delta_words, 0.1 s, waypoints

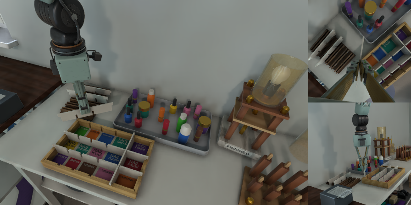R -224 480 478, -1 100 1, 40 2 -92, 4. Base. Camera 589, 6 67 74, 100 -9 0

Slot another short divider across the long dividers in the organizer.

R right 25 up 4 near 38 ccw 13 tipright 1 close 4 B500500500
